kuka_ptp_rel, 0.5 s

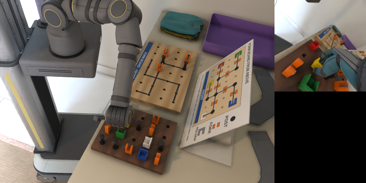R joints 19 71 -50 94 75 89 -172, 304 -249 797, 0 0 -100, 33 94 0, 21, tips 13 23 104, 17 57 105, 4 57 105. Torso joints 578. Base. Camera 304 -762 1573, 4 65 -76, 100 0 6

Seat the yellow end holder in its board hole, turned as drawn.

PTP_REL {A1 -5.30, A2 -10.17, A3 -4.83, A4 11.25, A5 4.03, A6 -1.46, A7 11.27}
GRIP(6.8)
SET_middle({middle_x -0.1, middle_y -1.2, middle_z 0.2})
